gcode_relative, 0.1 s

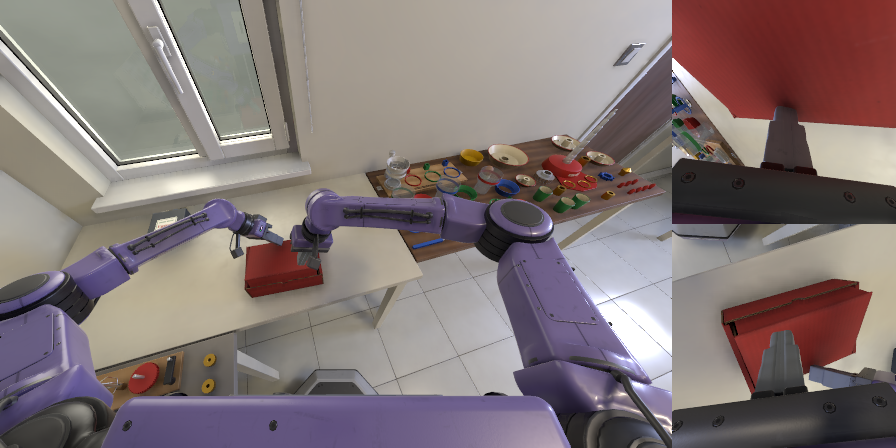R 435 94 179, -5 35 -93, -19 91 36, 0. L 552 193 97, 13 -57 -81, 38 79 -49, 0. Base. Head 0 52. Camera 124 -1 726, 62 0 -78, 0 -100 0

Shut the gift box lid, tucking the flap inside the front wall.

T1 G91 G1 X12.0 Y0.9 Z-9.9 A0.3 B0.1 C0.4 S0.0
